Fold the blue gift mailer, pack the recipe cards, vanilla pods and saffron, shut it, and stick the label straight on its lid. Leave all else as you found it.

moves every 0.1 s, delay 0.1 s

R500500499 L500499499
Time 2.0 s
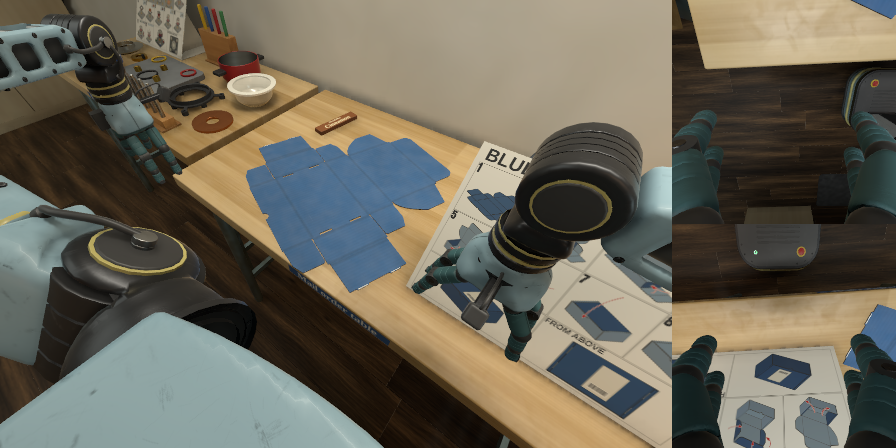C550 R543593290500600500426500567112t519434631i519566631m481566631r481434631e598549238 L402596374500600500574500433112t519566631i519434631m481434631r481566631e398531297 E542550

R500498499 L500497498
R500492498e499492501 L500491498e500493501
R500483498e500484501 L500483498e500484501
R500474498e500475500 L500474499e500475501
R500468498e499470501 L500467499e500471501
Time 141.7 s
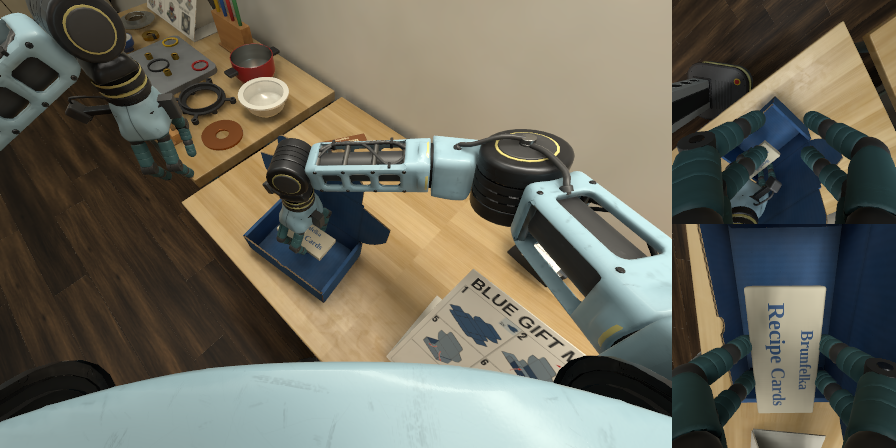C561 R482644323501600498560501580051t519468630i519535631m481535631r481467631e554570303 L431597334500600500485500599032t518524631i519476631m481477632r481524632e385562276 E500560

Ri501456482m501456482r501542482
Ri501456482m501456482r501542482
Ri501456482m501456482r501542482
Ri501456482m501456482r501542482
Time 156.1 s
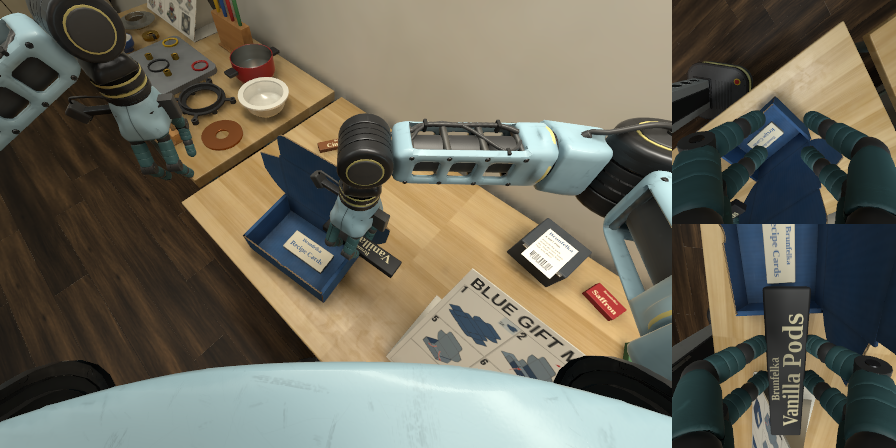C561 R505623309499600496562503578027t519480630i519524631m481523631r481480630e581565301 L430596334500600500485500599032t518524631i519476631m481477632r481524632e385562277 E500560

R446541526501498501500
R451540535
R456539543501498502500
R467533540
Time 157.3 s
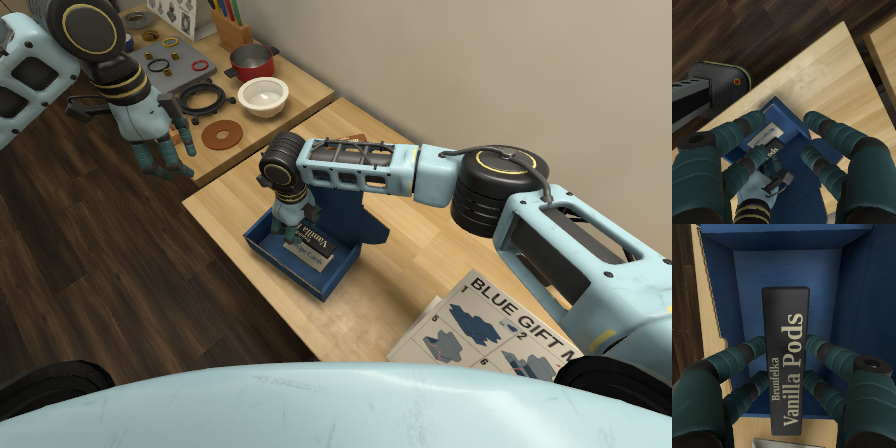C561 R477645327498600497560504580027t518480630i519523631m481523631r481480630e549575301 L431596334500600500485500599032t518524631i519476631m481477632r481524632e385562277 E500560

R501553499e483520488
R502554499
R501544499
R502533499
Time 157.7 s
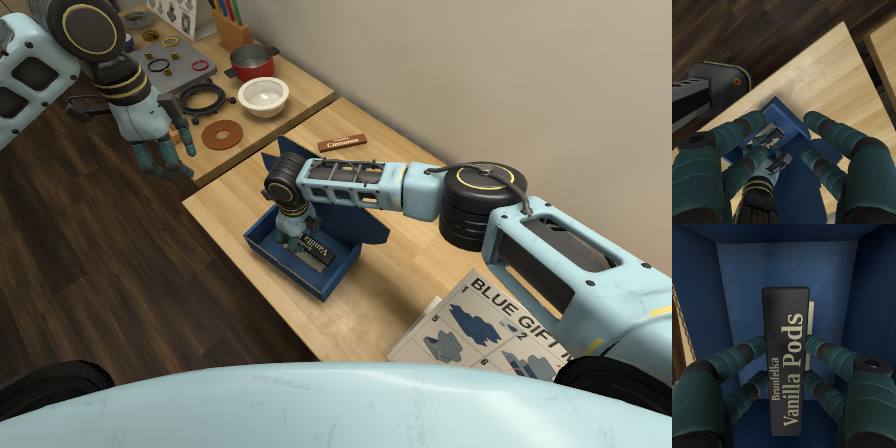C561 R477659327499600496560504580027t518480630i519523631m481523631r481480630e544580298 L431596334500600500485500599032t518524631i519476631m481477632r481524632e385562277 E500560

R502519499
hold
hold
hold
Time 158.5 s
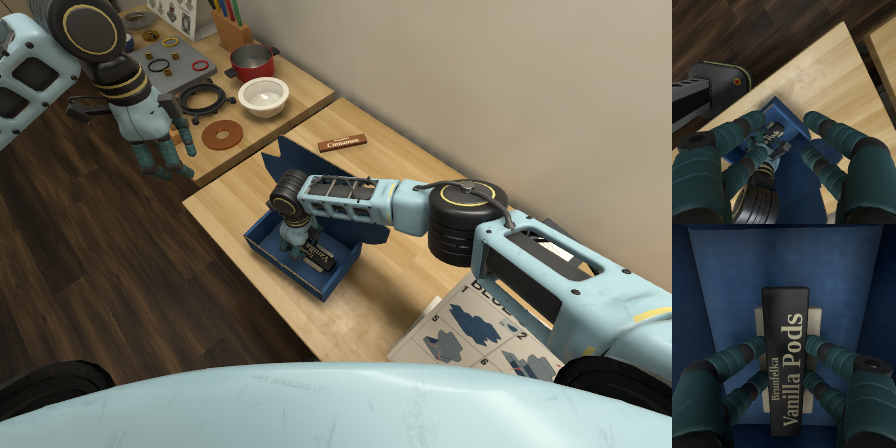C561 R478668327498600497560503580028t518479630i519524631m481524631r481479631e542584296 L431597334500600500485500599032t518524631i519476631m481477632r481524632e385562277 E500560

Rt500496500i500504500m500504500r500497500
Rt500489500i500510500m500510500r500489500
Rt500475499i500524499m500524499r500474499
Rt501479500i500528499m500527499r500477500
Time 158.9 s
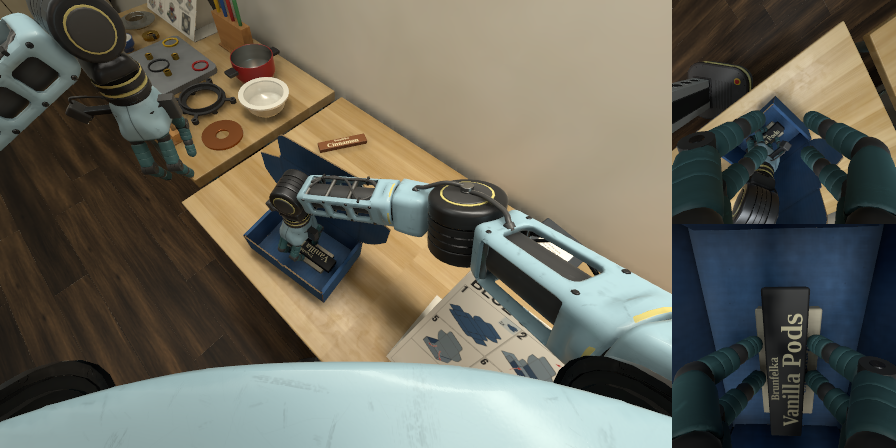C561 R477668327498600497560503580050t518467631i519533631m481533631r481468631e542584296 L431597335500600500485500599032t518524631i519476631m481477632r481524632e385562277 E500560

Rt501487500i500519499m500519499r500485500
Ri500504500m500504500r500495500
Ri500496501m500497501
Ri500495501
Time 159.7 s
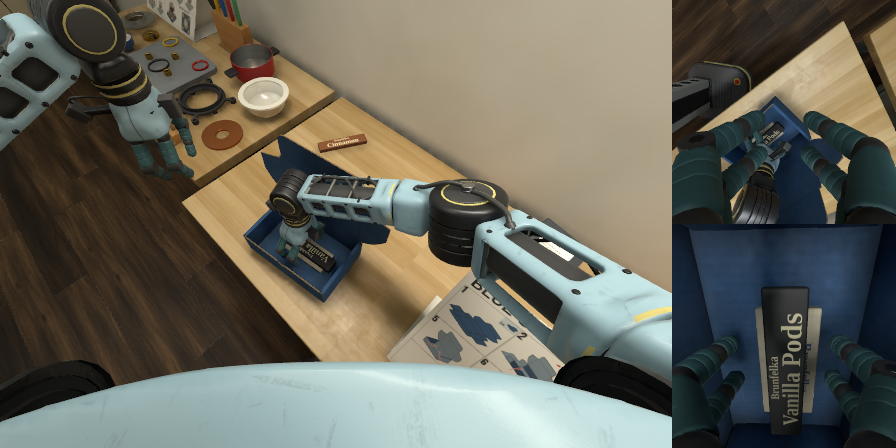C561 R478665327498600497560503580077t519454631i519547631m481546631r481454631e543583296 L431597334500600500485500599032t518524631i519476631m481477632r481524632e385562277 E500560

R505438494e523473518
R513436485
R523442472499502500500
R534450460499503499500
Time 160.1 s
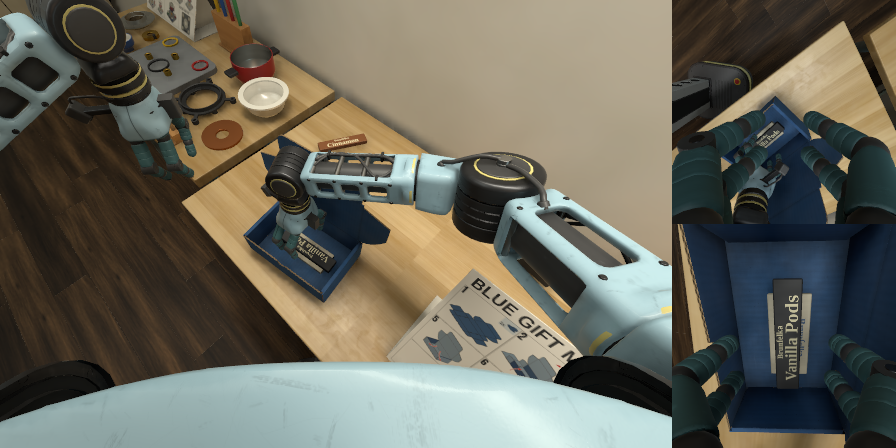C561 R480646324498600498560503580077t519454631i519546631m481546631r481454631e553575301 L431596334500600500485500599032t518524631i519476631m481477632r481524632e385562277 E500560

R541456454499503499500
R548459455499503499500
R553461461499504499500e556482496
R558462469499505499500e560481491
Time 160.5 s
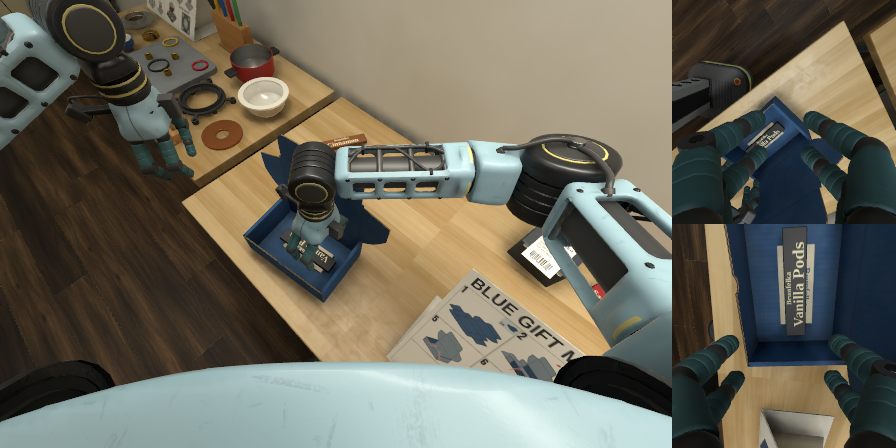C561 R492634312497600498563503578076t519454631i519546631m481546631r481454631e566571302 L431596334500600500485500599032t518524631i519476631m481477632r481524632e385562277 E500560

R562463475499505499500e560479486
R565464481499505499500e561478480
R568466486499505498500
R569472496499505498500
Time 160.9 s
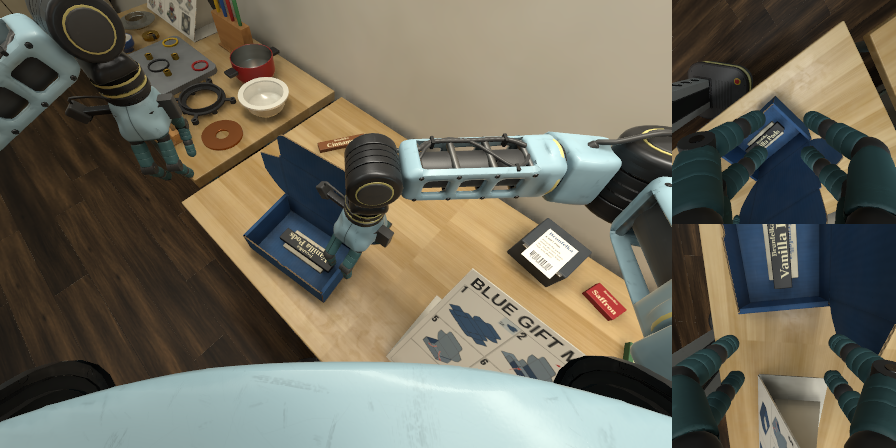C561 R511623304497600499567503574076t519454631i519546631m481546631r481454631e586565298 L430597334500600500485500599032t518524631i519476631m481477632r481524632e385562277 E500560

R570480508499505498500
R569490520499505499500
R568497530499505499500
R567502534499505499500
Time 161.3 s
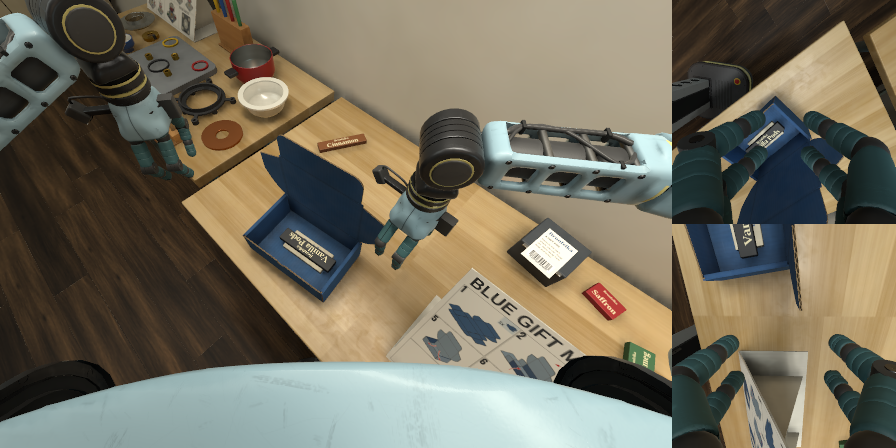C561 R532617307498600499571503571076t519454631i519546631m481546631r481454631e605560287 L430596335500600500485500599032t518524631i519476631m481477632r481524632e385562277 E500560

R567504535500505499500
R569506527500505499500
R572507514500505499500
R573508500501505499500
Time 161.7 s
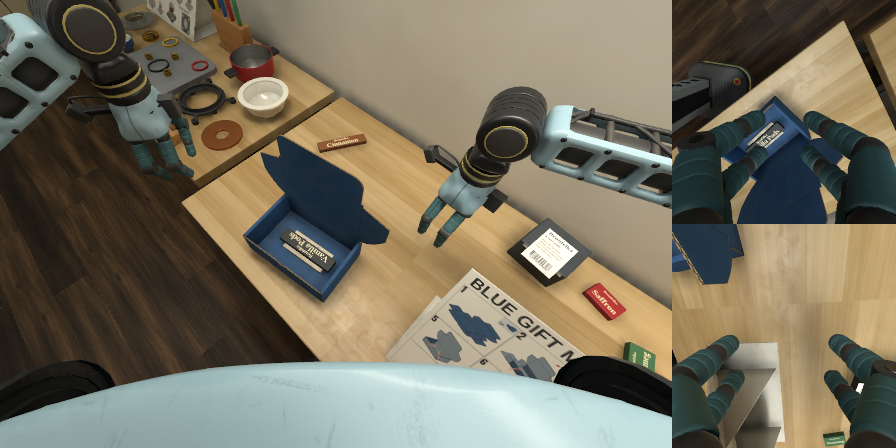C561 R553618317498600498574503567076t519454631i519546631m481546631r481454631e615558275 L430596335500600500485500599032t518524631i519476631m481477632r481524632e385562277 E500560

R574509488501505498500
R573510480501505498500
R572510476500505499500
R571511475500505499500
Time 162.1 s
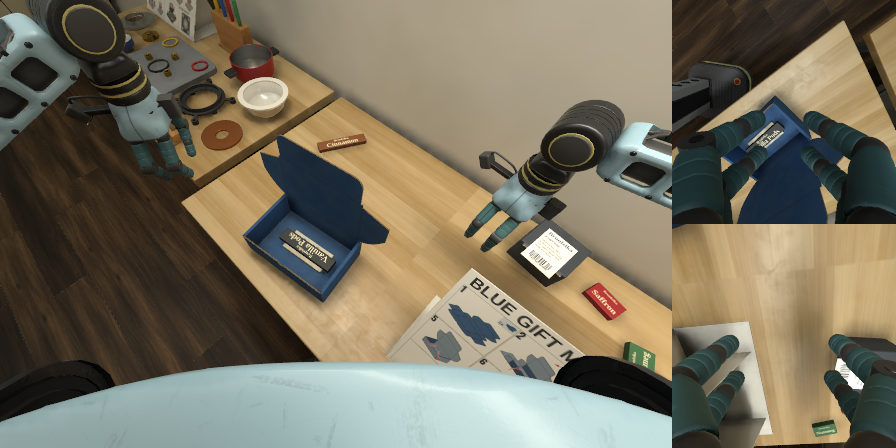C561 R576621315499600499578502563076t519454631i519546631m481546631r481454631e623555258 L430596335500600500485500599032t518524631i519476631m481477632r481524632e384562277 E500560

R571511476500505499500
R571512476500505499500
R571514477500505499500e501491460
R570517478500505499500e500493467
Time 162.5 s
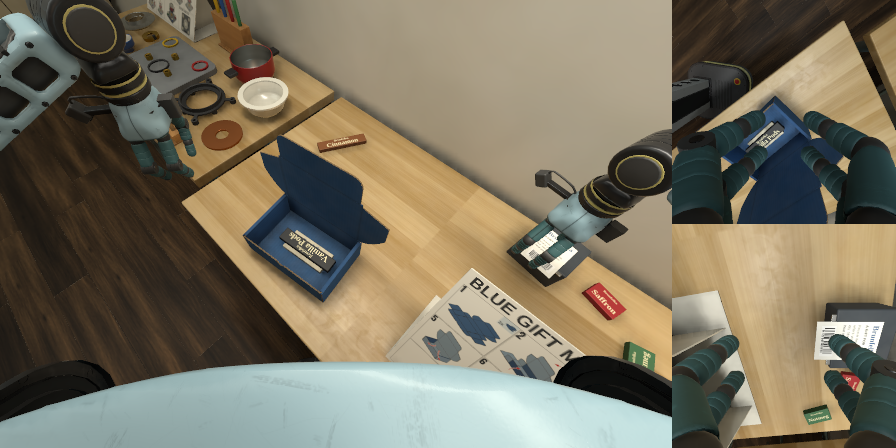C561 R599625307498600499581502558076t519454631i519546631m481546631r481454631e626551240 L430596335500600500485500599032t518524631i519476631m481477632r481524632e384562277 E500560

R570520479500504499500e500497474
R569521480500504499500
R569523481501505499500
R569524481501505498500
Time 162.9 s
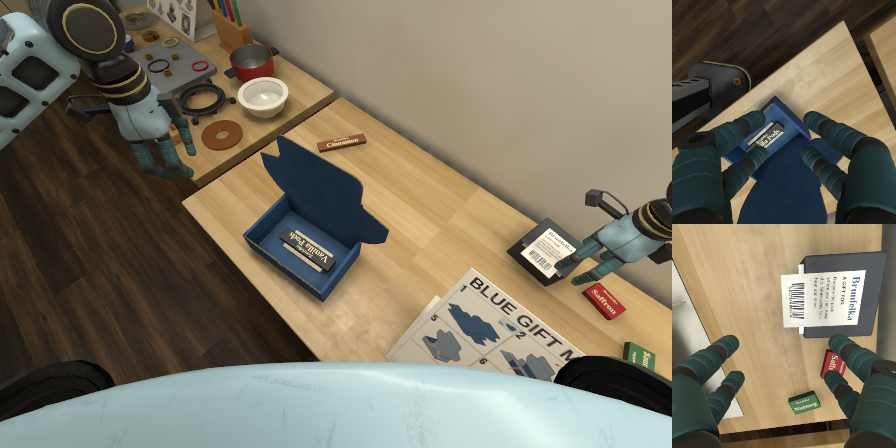C561 R621632301498600499584502554076t519454631i519546631m481546631r481454631e626549231 L430596335500600500485500599032t518524631i519476631m481477632r481524632e384562277 E500560

R569525481501505498500
R566528483500505498500
R562535485500505499500
R555545490500505499500
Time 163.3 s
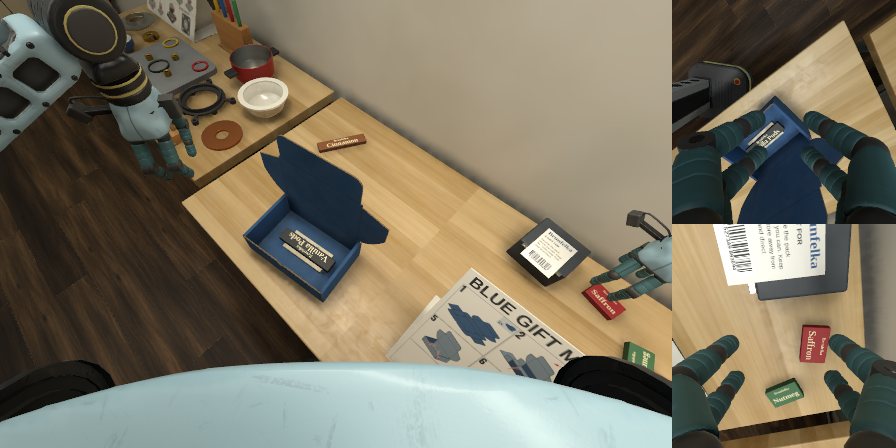C560 R643640296499600499587501549076t519454631i519546631m481546631r481454631e626549230 L430597335500600500485500599032t518524631i519476631m481477632r481524632e384562277 E500560

R546555495501505499500
R534550499501504498500
R520533500
R508515500
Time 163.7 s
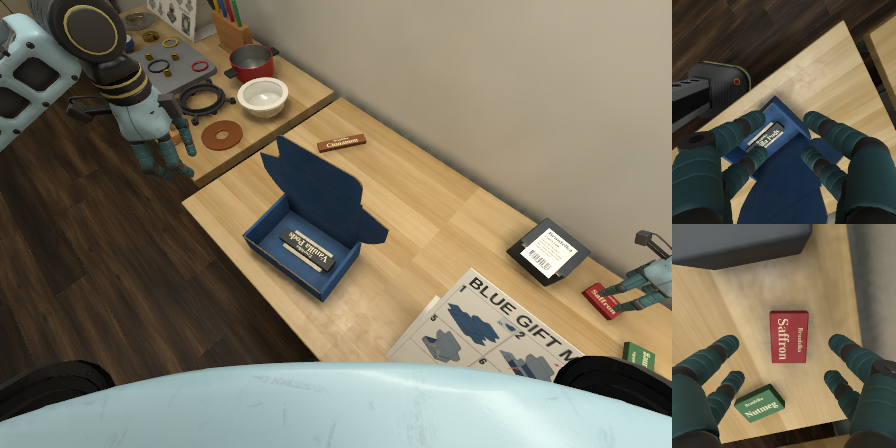C561 R657656294498600499589502545076t519454631i519546631m481546631r481454631e626554241 L430597335500600500485500599032t518524631i519476631m481477632r481524632e384562277 E500560

hold
hold
hold
R499500500
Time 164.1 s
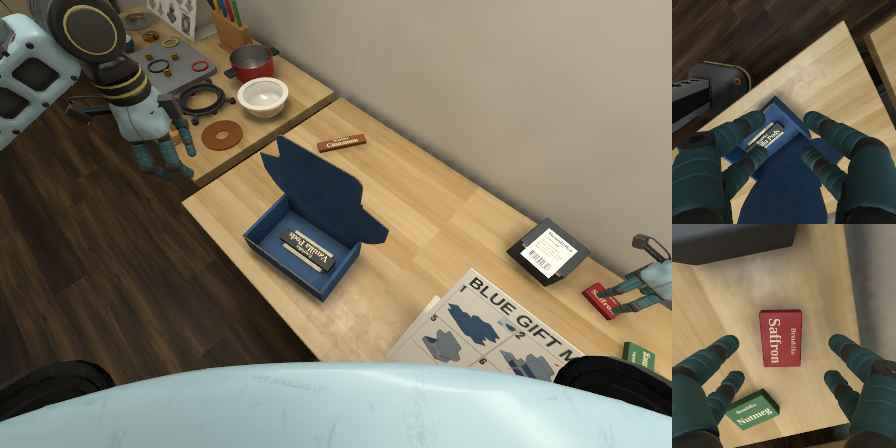C560 R659659294500600500590500544076t519454631i519546631m481546631r481454631e626556244 L430597335500600500485500599032t518524631i519476631m481477632r481524632e384562277 E500560

hold
R499509499t500506500i500495500m500494500r500505500
R497524496500499500500
R496533495t500506500
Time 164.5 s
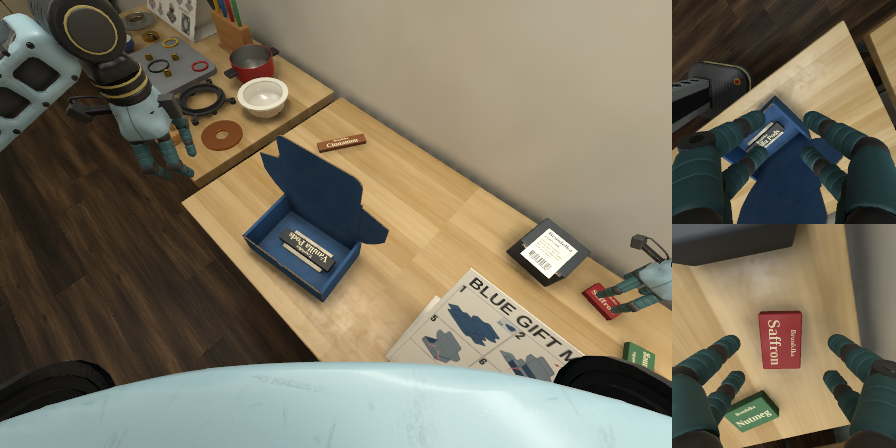C561 R659660294500600500590500545072t519457631i519545631m481544631r481456631e625556244 L430597335500600500485500599032t518524631i519476631m481477632r481524632e384562277 E500560

R497531497t500506500i500495500m500495500r500505500
R498523498t500506500i500495500m500495500r500505500
R499517499t500505500i500495500m500495500r500505500
R499512499t500505500i500495500m500495500r500505500
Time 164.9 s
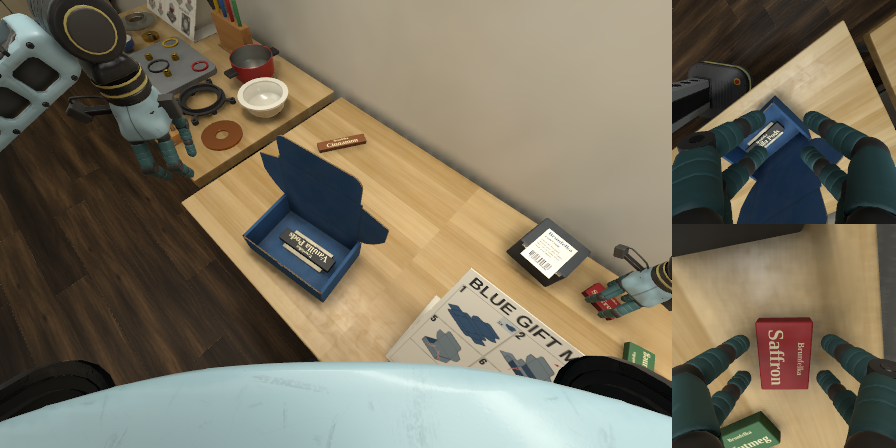C561 R658670293500600499589501545058t519465631i519539631m481537631r481462631e624562250 L430597335500600500485500599032t518524631i519476631m481477632r481524632e384562277 E500560

R499507499t500505500i500495500m500495500r500505500
Rt500505500i500495500m500495500r500505500
Rt500505500i500495500m500495500r500505500
R499500499t500505500i500495500m500495500r500505500
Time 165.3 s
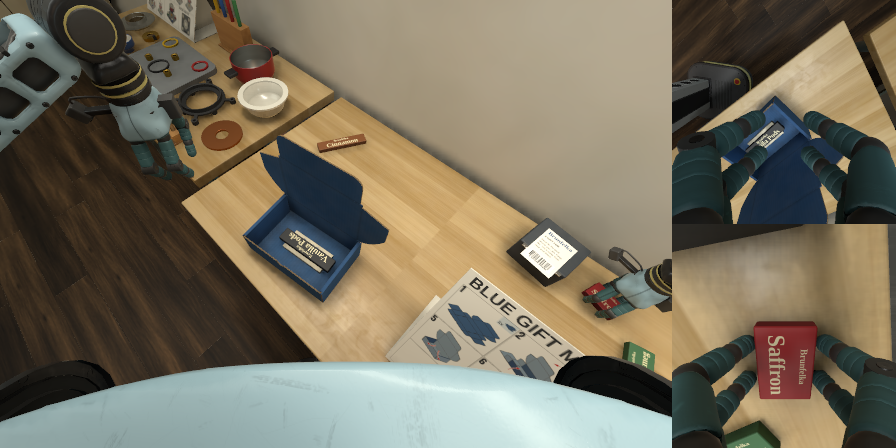C561 R658672293500600500589500545050t519469631i519535631m481533631r481466631e623563252 L430597335500600500485500599032t518524631i519476631m481477632r481524632e384562277 E500560

Rt500499500i500495500m500500501r500505500
Rt500499500i500500499m500501500r500502500
Rt500511497i500483496m500483496r500516496
R500498499t500523493i500467489m500467488r500532488
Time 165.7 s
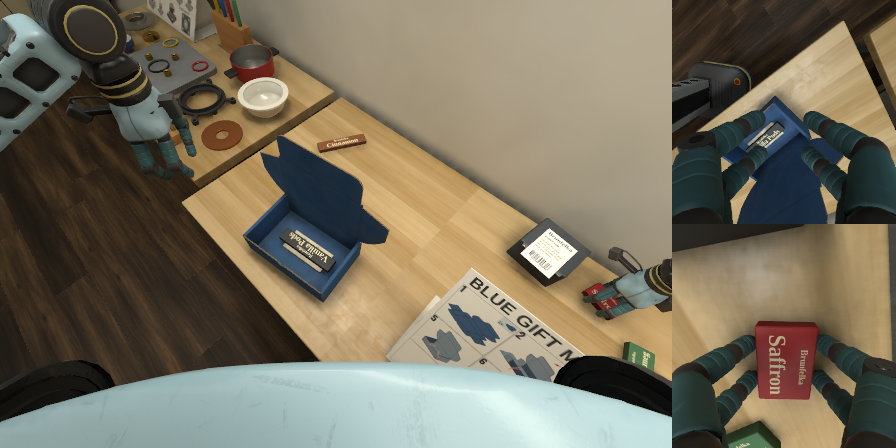C561 R658672293500600500589500545048t519470631i519534631m481533631r481469631e624563252 L430597335500600500485500599032t518524631i519476631m481477632r481524632e384562277 E500560

R500493499t500530489i500456482m500456480r500543480
R500483499
R499470499i500457482
R499467499
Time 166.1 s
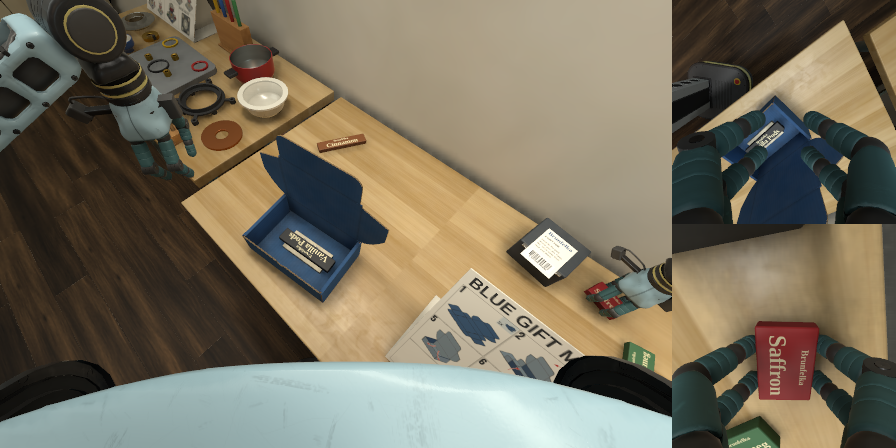C561 R658670293500600500589500545043t519473630i519532631m481531631r481471631e624562250 L430597335500600500485500599032t518524631i519476631m481477632r481524632e384562277 E500560

R499476499
hold
hold
hold
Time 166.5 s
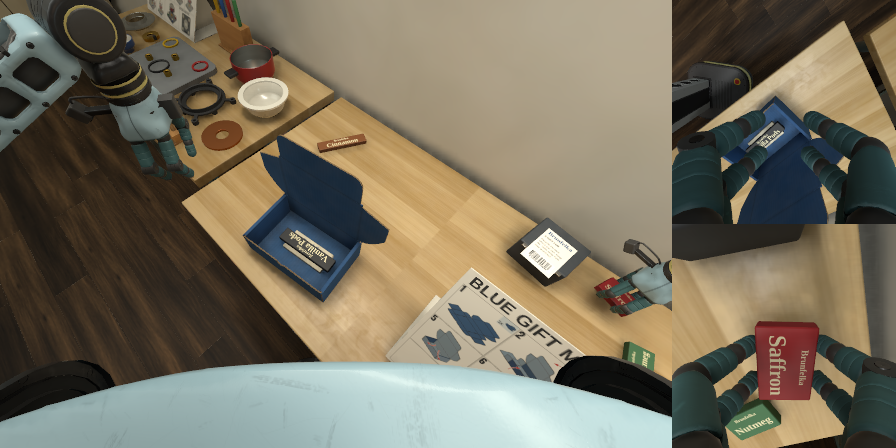C560 R658663293500600500589500545043t519473630i519532631m481531631r481471631e625557246 L430596335500600500485500599032t518524631i519476631m481477632r481524632e384562277 E500560

hold
R493476497500499500500
R485455496500498500500
R472441498500497500500
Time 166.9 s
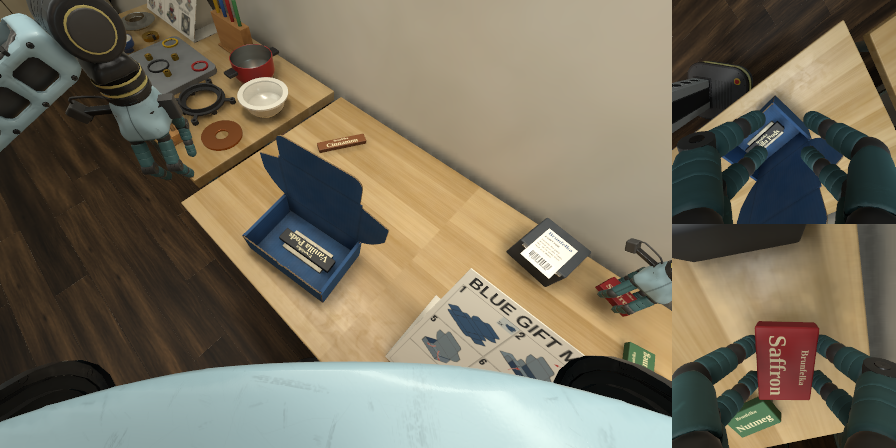C561 R657658293500600500589500546043t519473630i519532631m481531631r481471631e625555241 L430597335500600500485500599032t518524631i519476631m481477632r481524632e384562277 E500560

R460442502500496500500e501481458
R448451507500495500500e498489468
R439461512500495500500
R433469515500495500500
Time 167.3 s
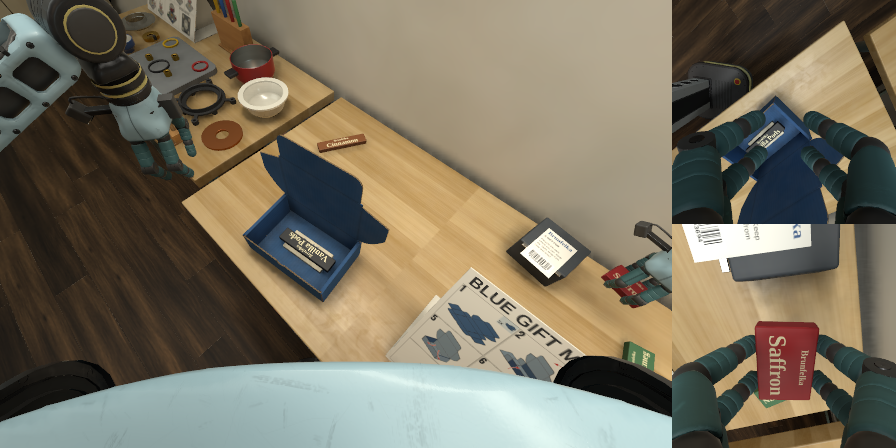C560 R645643294501600500587499550043t519473630i519532631m481530631r481471631e626550232 L430596335500600500485500599032t518524631i519476631m481477632r481524632e384562277 E500560

R430473516500496501500
R429475516500496501500
R428476516499496501500
R428477517499495501500
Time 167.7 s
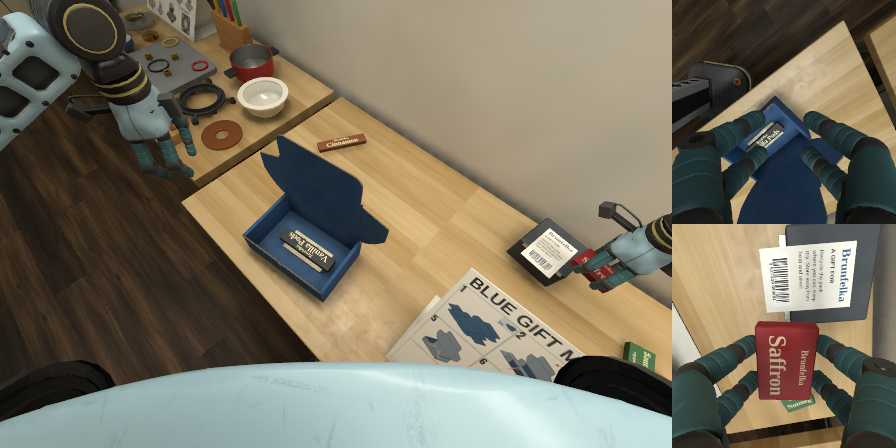C561 R621633300501600500584499554043t519473630i519532631m481530631r481471631e625548229 L430596335500600500485500599032t518524631i519476631m481477632r481524632e384562277 E500560

R428479519500495501500
R428481521500495501500
R428484522500495501500
R428485522500495501500
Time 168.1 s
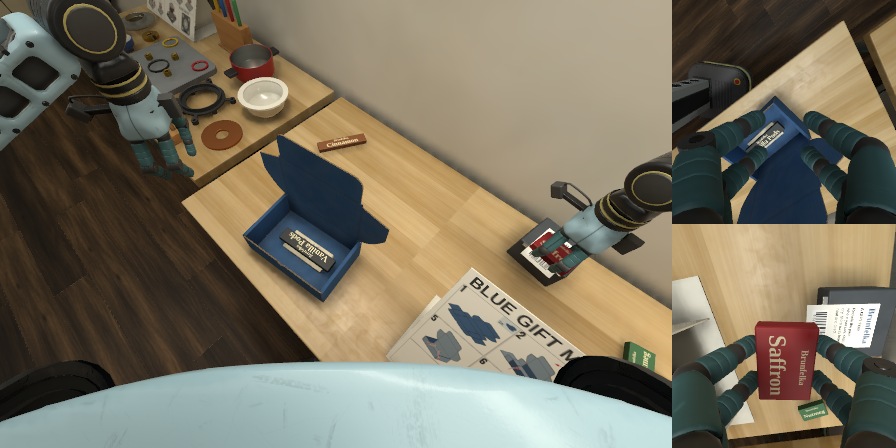C561 R601627306501600500581500558043t519473630i519532631m481530631r481471631e626550235 L430596335500600500485500599032t518524631i519476631m481477632r481524632e384562277 E500560

R428486523500495501500
R428487523500495500500e490512558
R428487522500496500500e484509562
R428487519500495500500
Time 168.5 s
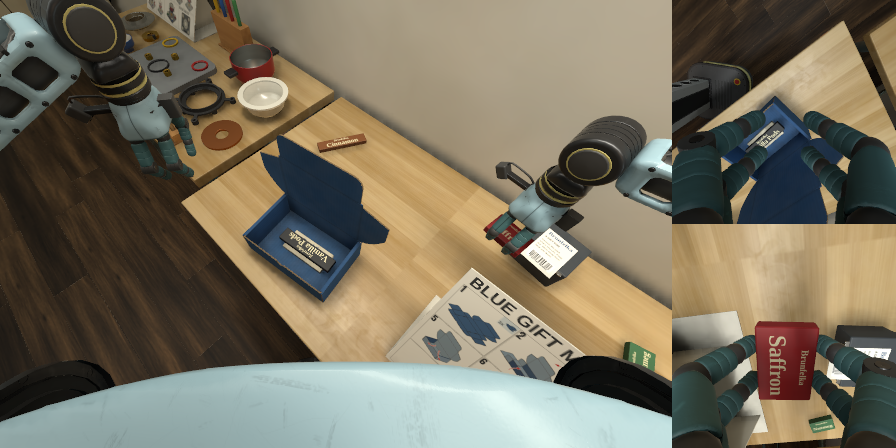C561 R579623314500600499578500562043t519473630i519532631m481530631r481471631e625554251 L430596335500600500485500599032t518524631i519476631m481477632r481524632e384562277 E500560

R428488513500495501500
R428489502501495501500
R429490489501495501500
R431492476501495501500
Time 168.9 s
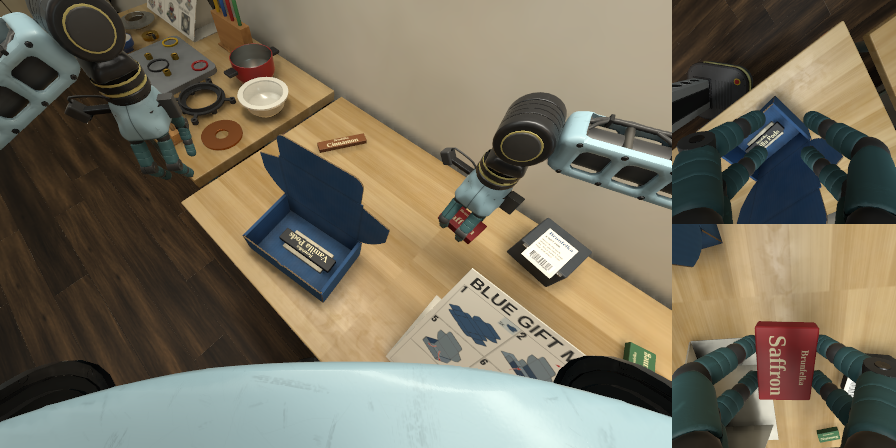C561 R556620317501600499575500566043t519473630i519532631m481531631r481471631e618557270 L430596334500600500485500599032t518524631i519476631m481477632r481524632e385562277 E500560

R433493466500495501500
R434497463500495501500e465506539
R434500465500495500500
R432508475500495500500
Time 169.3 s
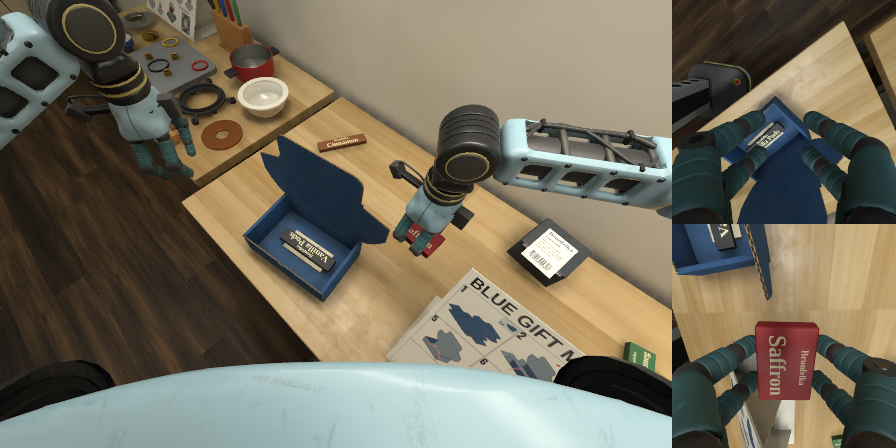C561 R532618307501600500571499571043t519473630i519532631m481530631r481471631e605560287 L430596335500600500485500599032t518524631i519476631m481477632r481524632e385562277 E500560

R431515485500495501500
R431523497500495501500
R433528506500495501500
R435532514500496501500e436516522
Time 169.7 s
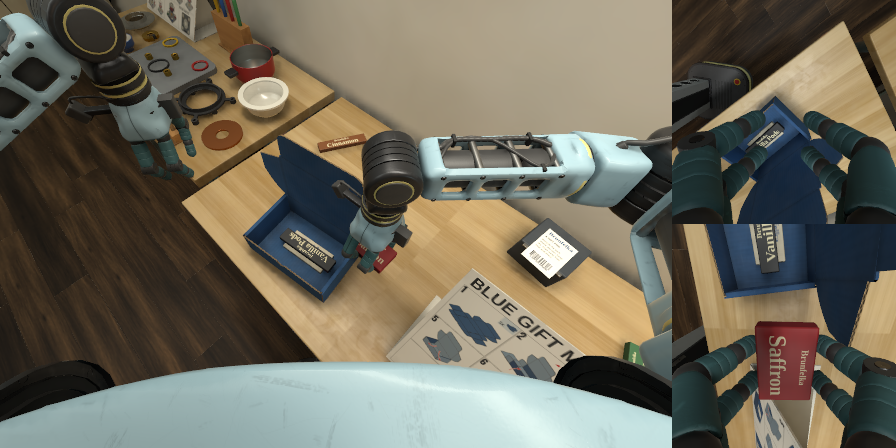C561 R513623304501600500567499574043t519473630i519532631m481531631r481471631e591563296 L430597335500600500485500599032t518524631i519476631m481477632r481524632e385562277 E500560

R438535520500495501500
R443536528501495502500
R449537536501495502500
R455537544501495502500
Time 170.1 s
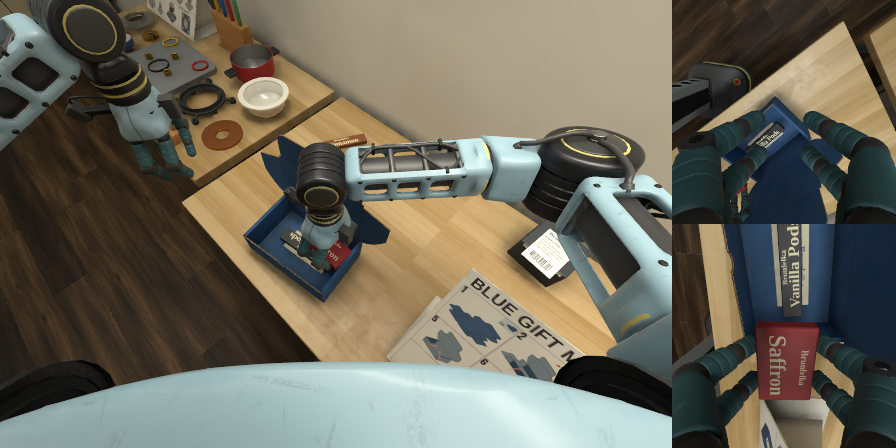C561 R491636312501600499563500578043t519473630i519532631m481530631r481471631e566570303 L430597334500600500485500599032t518524631i519476631m481477632r481524632e385562277 E500560

R461536546501496501500
R474526535502497501500
R487515520
hold
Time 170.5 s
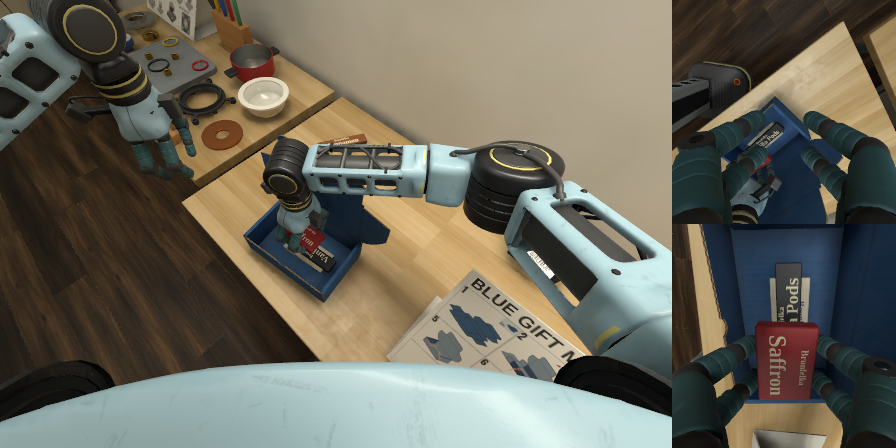C561 R481644323501600498560501580043t519473630i519532631m481531631r481471631e553574302 L431597334500600500485500599032t518524631i519476631m481477632r481524632e385562276 E500560

hold
hold
hold
hold
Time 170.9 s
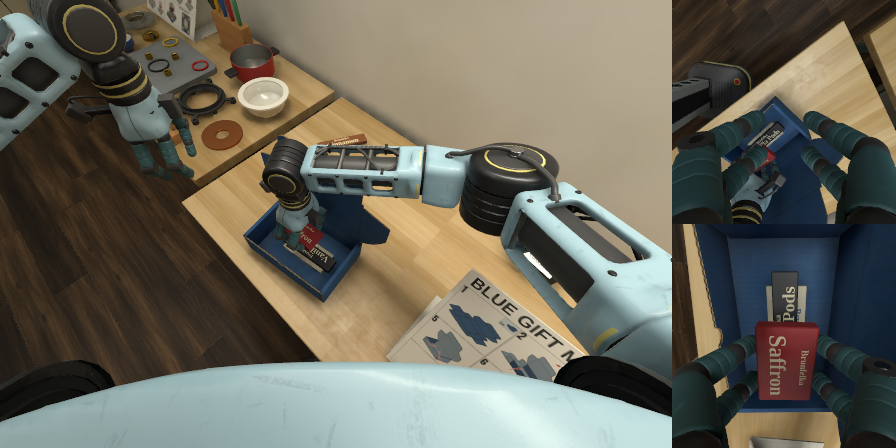C561 R480645325500600500560500580043t519473630i519532631m481531631r481471631e551574302 L431596334500600500485500599032t518524631i519476631m481477632r481524632e385562277 E500560

hold
R502500500
hold
hold
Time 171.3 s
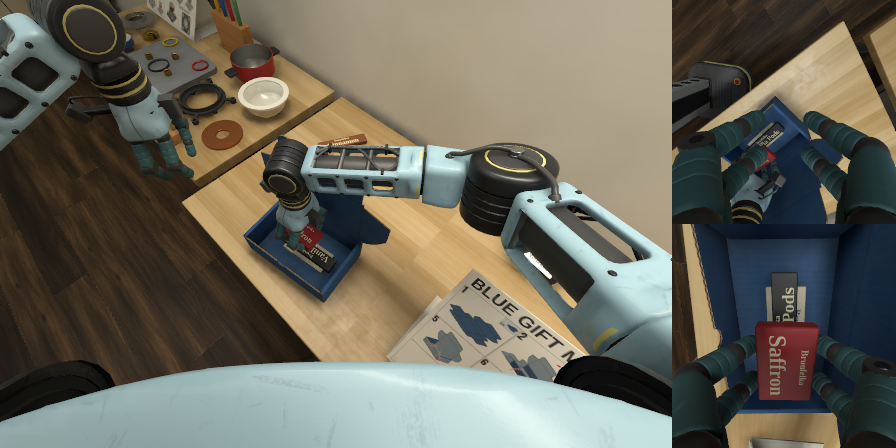C561 R480645325500600500560500580043t519473630i519532631m481531631r481471631e552574302 L431597334500600500485500599032t518524631i519476631m481477632r481524632e385562277 E500560

hold
hold
R501517499
R501535499
R501546499
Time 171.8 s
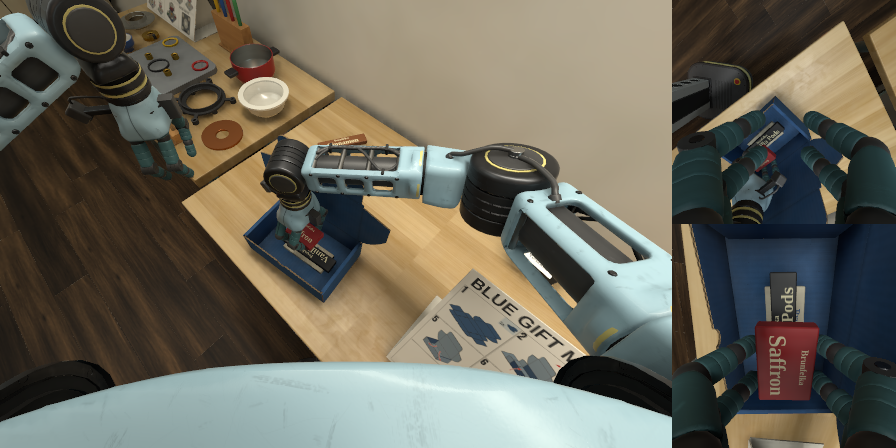C561 R480648325500600500560500580043t519473630i519532631m481531631r481471631e551576301 L431597334500600500485500599032t518524631i519476631m481477632r481524632e385562277 E500560

R501544499e487517490
R501536499
R501526499
R501515499
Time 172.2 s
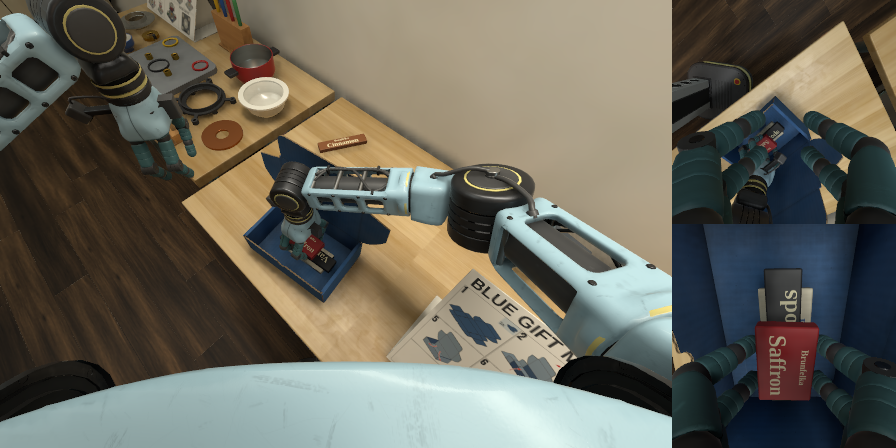C561 R480660325501600499560500580043t519473630i519532631m481531631r481471631e548581298 L431597334500600500485500599032t518524631i519476631m481477632r481524632e385562277 E500560

R501507499
hold
hold
hold
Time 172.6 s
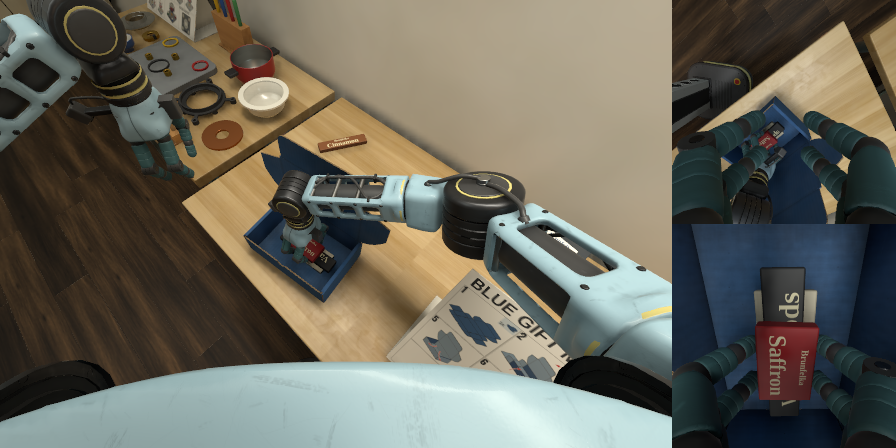C561 R480665325500600500560500580043t519473630i519532631m481531631r481471631e546582297 L431597334500600500485500599032t518524631i519476631m481477632r481524632e385562277 E500560

Rt500514496i500477493m500477493r500522493 Lt500503500i500497500m500496500r500503500
Rt500499500i500499500m500499500r500499500
Rt500498500i500502500m500502500r500498500
Rt500496500i500504500m500504500r500496500
Rt500490500i500509500m500509500r500491500
R501499499t500489500i500510500m500510500r500490500
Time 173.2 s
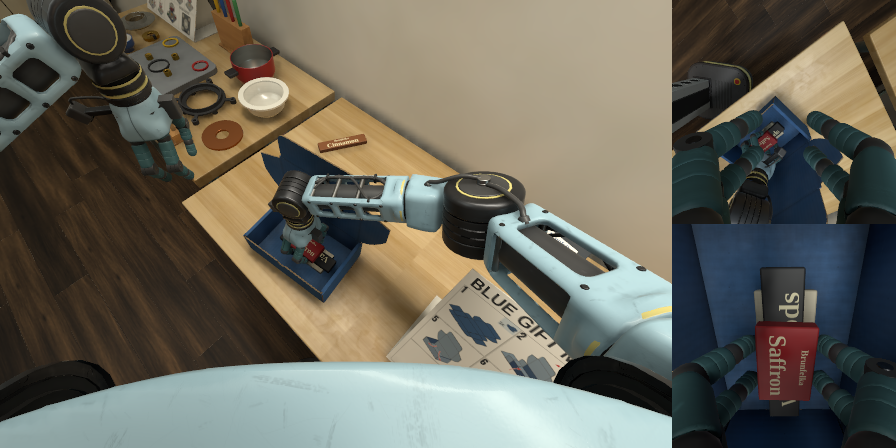C561 R480665325500600500560500580049t519470630i519535631m481533631r481468631e547582297 L431597334500600500485500599037t518527631i519474631m481473632r481527632e385562277 E500560

Rt500492500i500505500m500506500r500493500
Ri500500501m500502500
Rt500500501i500498500m500499500
hold
R501490499i500499500
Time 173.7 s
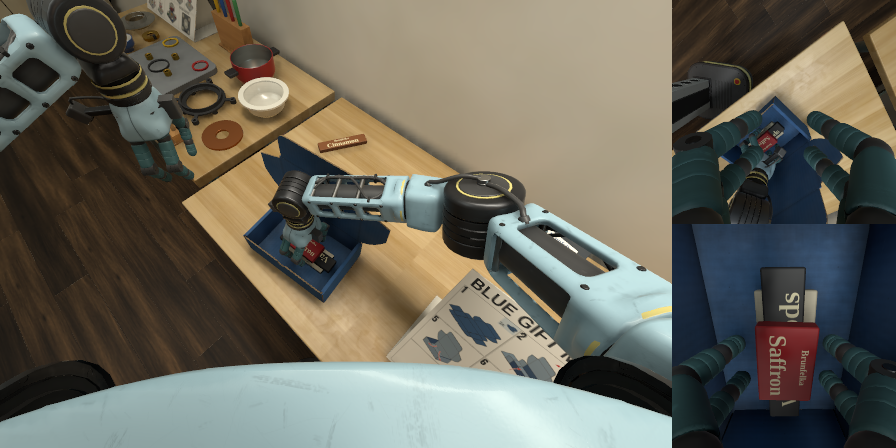C561 R480665325500600500560500580065t519459630i519541631m481541631r481460631e547582297 L431597334500600500485500599037t518527631i519473631m481473632r481527632e385562277 E500560

R501474499
R503456498500496500500
R506442495500490500500e519472515
R512437490500478500500
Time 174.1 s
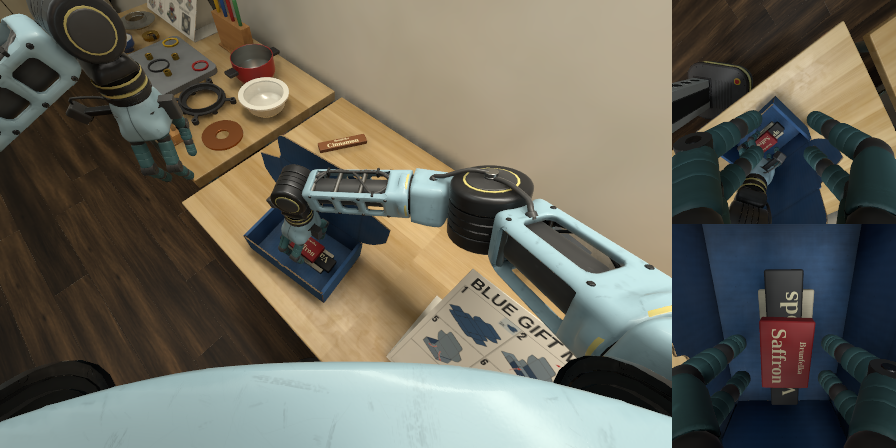C561 R481656325500600500558500581064t519460631i519540631m481540631r481460631e551578300 L431597334500600500485500599037t518527631i519473631m481473632r481527632e385562277 E500560

R520437483499464500500
R526441478499451499500
R530444475499443499500
R532447476499440499500
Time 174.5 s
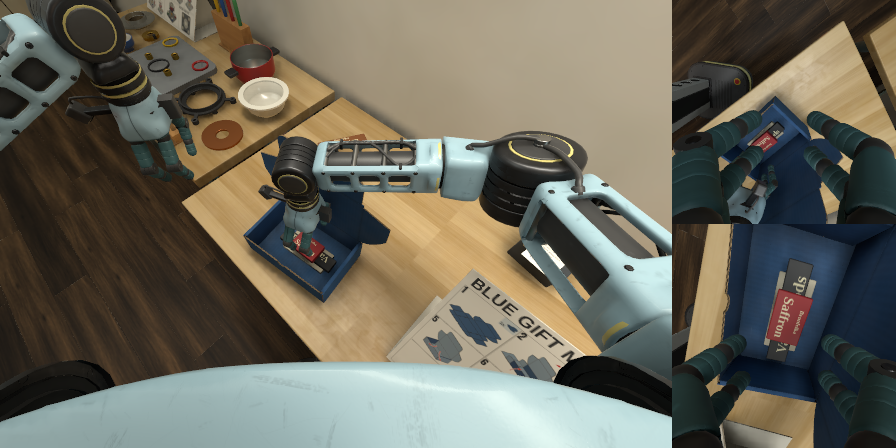C561 R486637320500600501523499597064t519460631i519540631m481540631r481460631e562568304 L431597334500600500485500599037t518527631i519473631m481473632r481527632e385562277 E500560

R533451478499439499500e534469502
R534455482499439499500
R535459486499439499500
R536463489499439499500
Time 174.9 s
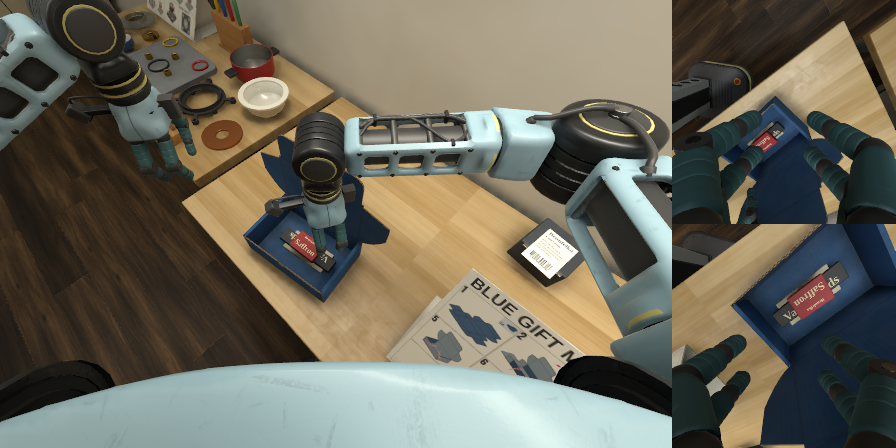C561 R495623315499600501466499594064t519460631i519540631m481540631r481460631e571560304 L430596334500600500485500599037t518527631i519473631m481473632r481527632e385562277 E500560

R536466491499439498500
R536467492499439498500
R536468493499439498500
R537469495500439499500e534484486
